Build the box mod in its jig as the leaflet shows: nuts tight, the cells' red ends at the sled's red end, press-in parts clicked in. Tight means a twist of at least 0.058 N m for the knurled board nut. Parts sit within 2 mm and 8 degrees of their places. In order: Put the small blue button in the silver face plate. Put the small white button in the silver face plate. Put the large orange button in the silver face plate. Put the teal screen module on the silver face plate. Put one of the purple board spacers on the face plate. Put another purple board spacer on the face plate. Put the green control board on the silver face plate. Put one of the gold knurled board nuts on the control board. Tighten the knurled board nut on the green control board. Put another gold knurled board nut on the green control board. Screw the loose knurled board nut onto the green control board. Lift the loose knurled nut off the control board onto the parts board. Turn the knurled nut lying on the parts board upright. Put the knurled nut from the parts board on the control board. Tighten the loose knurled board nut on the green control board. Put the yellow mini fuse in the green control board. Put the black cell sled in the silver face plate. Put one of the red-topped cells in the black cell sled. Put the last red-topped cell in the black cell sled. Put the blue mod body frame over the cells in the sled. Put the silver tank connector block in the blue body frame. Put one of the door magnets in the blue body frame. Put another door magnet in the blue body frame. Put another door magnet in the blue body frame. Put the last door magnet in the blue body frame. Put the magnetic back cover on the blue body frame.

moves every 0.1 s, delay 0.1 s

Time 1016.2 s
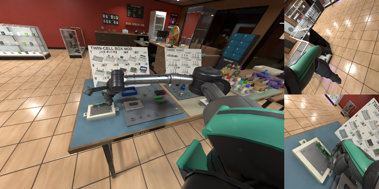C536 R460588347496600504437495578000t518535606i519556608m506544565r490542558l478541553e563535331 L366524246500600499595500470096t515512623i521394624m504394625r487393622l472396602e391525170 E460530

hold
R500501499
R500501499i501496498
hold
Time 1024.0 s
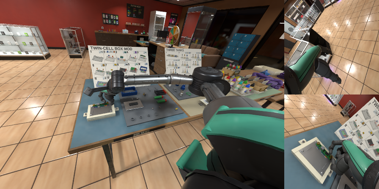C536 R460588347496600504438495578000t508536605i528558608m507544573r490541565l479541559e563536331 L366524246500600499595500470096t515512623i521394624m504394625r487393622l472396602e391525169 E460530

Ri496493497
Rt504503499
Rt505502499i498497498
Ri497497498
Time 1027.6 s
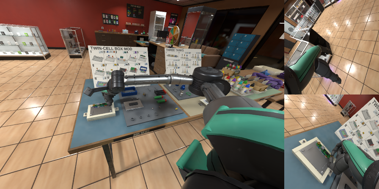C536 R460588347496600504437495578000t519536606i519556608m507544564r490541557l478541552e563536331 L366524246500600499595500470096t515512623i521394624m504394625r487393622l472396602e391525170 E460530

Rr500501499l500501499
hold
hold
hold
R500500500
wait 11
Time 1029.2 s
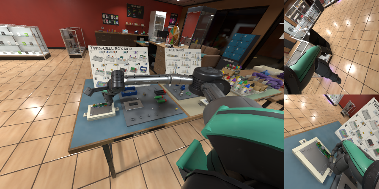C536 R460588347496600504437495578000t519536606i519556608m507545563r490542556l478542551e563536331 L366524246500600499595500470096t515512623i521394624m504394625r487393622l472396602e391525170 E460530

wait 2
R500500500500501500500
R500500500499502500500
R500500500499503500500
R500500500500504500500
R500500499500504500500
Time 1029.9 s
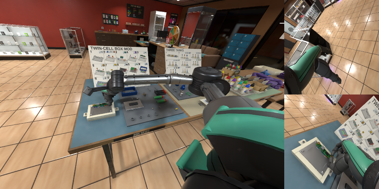C536 R460588347496600503440495580000t519536606i519556608m507545563r490542556l478542551e562536331 L366524246500600499595500470096t515512623i521394624m504394625r487393622l472396602e391525170 E460530

R500500499500504500500
R500500500500504500500
R500500500500504500500
R500500500500504500500
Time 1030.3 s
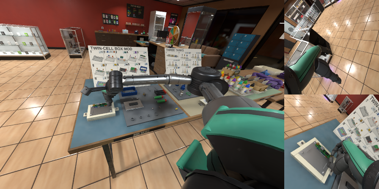C536 R460588347496600503444495583000t519536606i519556608m507545563r490542556l478542551e562536332 L366524246500600499595500470096t515512623i521394624m504394625r487393622l472396602e391525170 E460530

R500500500500504500500
R500500500500504500500
R500500500500504500500
R500500500500504501500
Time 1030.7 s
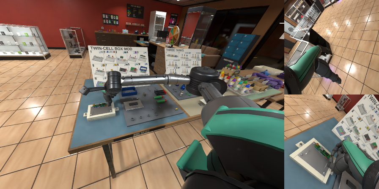C536 R460588347497600504450495586000t519536606i519556608m507545563r490542556l478542551e560536332 L366524246500600499595500470096t515512623i521394624m504394625r487393622l472396602e391525170 E460530

R500500500500504501500
R500500500500504500500
R500500500499504500500
R500500499499504500500
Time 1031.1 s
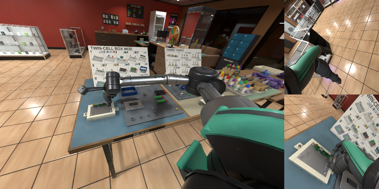C536 R460588347496600504454495589000t519536606i519556608m507545563r490542556l478542551e559536332 L366524246500600499595500470096t515512623i521394624m504394625r487393622l472396602e391525170 E460530

R500500499500504500500
R500500500500504500500
R500500500500504500500
R500500500500504500500
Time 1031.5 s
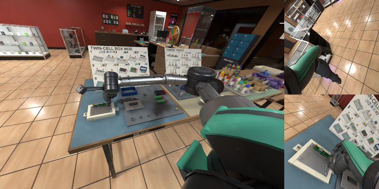C536 R460588347496600503459495591000t519536606i519556608m507545563r490542556l478542551e558536332 L366524246500600499595500470096t515512623i521394624m504394625r487393622l472396602e391525170 E460530

R500500500500504500500
R500500500500504500500
R500500500500504500500
R500500500500504500500
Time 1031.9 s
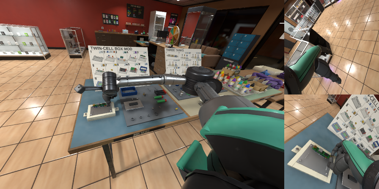C536 R460588347496600504465495593000t519536606i519556608m507545563r490542556l478542551e556536333 L366524246500600499595500470096t515512623i521394624m504394625r487393622l472396602e391525170 E460530

R500500500500504500500
R500500500500504500500
R500500500500504500500
hold
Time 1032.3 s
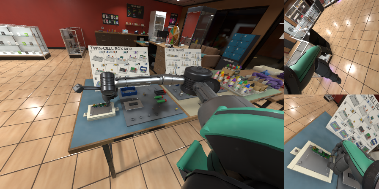C536 R460588347496600504471495595000t519536606i519556608m507545563r490542556l478542551e555537333 L366524246500600499595500470096t515512623i521394624m504394625r487393622l472396602e391525170 E460530

hold
Rt502519487i505481486r500501499
Rt501509495i502491495
Rt500499500i500500501r500499500
Ri500501500r500499501
Rt500498500i500502500
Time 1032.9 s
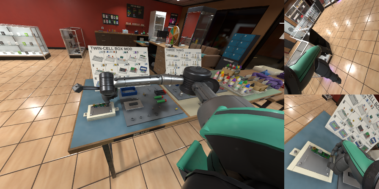C536 R460588347496600504472495596001t519535606i519557609m507545563r490542556l478542551e554537333 L366524246500600499595500470096t515512623i521394624m504394625r487393622l472396602e391525170 E460530

Rt500498500i500502499
Rt500496501i499504499
Rt499491499i498510499m500499505r500499502l500498504
Rt499491500i499510500m500498507r500499506l500499503
Rt499495500m500499509l501498506
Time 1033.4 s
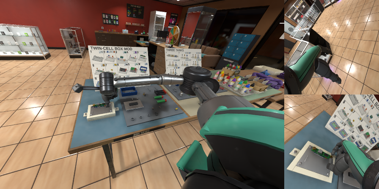C536 R460589347496600504472495596008t519530607i518562608m507544564r490541557l478541552e554537333 L366524246500600499595500470096t515512623i521394624m504394625r487393622l472396602e391525170 E460530

Ri500502500l500500503
Rm499501504r500500502l500500503
Rr500500502l500500502
hold
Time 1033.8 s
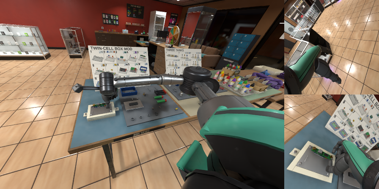C536 R460588347496600504472495596016t518525607i517568608m506544574r490541564l478540558e554537333 L366524246500600499595500470096t515512623i521394624m504394625r487393622l472396602e391525170 E460530

Rm500500501r500500502
Rr500500502l500500501
hold
Rl501499501
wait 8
R500499500500493500500
R500499500500486500500
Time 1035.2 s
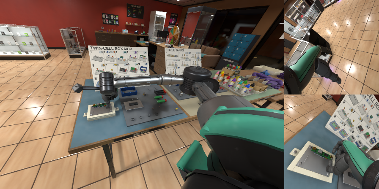C536 R460588347496600504469495595016t518525607i517568608m506544574r490540566l479539559e555537333 L365524246500600499595500470096t515512623i521394624m504394625r487393622l472396602e391525170 E460530

R500500500500483500500
R500500500501483500500
R501500500501483499500
R500500500500483499500
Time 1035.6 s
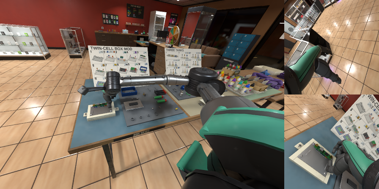C536 R460588347496600504449495586016t518525607i517568608m506544574r490540566l479539559e560537332 L366524246500600499595500470096t515512623i521394624m504394625r487393622l472396602e391525170 E460530

R500500500500483500500
R500500501500483500500
R500500500501483500500
R500500500501484499500
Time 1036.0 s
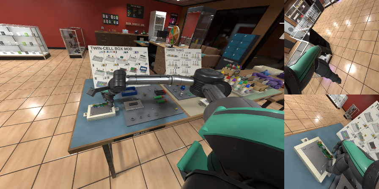C536 R460588347496600504427495569016t518525607i517568608m506544574r490540566l479539559e566537330 L366524246500600499595500470096t515512623i521394624m504394625r487393622l472396602e391525170 E460530

R500499500500483499500
R499499500500484500500
R500499500500490501500
R500500500
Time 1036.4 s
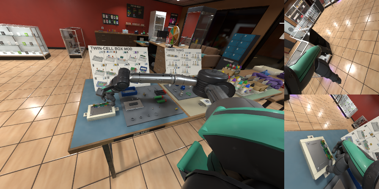C536 R460588347496600504415495552016t518525607i517568608m506544574r490540566l479539559e568537330 L366524246500600499595500470096t515512623i521394624m504394625r487393622l472396602e391525170 E460530

hold
hold
Rt500503500i500497500
R500500500500500499500t500505500i500495500
hold
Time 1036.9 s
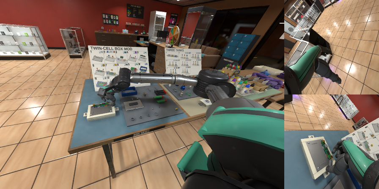C536 R460588347496600503415495552014t518527607i517567608m506544574r490540566l479539559e568537330 L366524246500600499595500470096t515512623i521394624m504394625r487393622l472396602e391525170 E460530

Rt500503500i501495500
Ri501495500
Rt500502500i501495500
Rt500502500i500495500
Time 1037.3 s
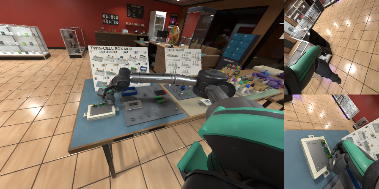C536 R460588347497600503415495552007t518531607i518561608m506544574r490540566l479539559e568537330 L366524246500600499595500470096t515512623i521394624m504394625r487393622l472396602e391525170 E460530

Rt500503500i500495500
Rt500503500i500495500
Rt500504500i501495500
Rt500502500i500500499
Rt501507496i502492495m500500499r500500499l500500499
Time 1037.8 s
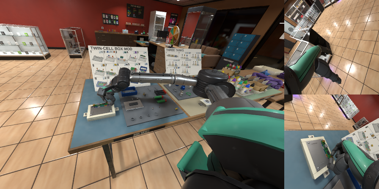C536 R460588347497600503415495552000t518535607i519556608m506544574r490540566l479539559e568537330 L366524246500600499595500470096t515512623i521394624m504394625r487393622l472396602e391525170 E460530

Rt502515490i503485489m500500497r500500497l500500497
Rt503521486i505480485
Rt503520486i504480485m500500497r500500497l501500497
R501499499t503521486i505479485m500500497r500500497l501501498
Rm500500497l501501498
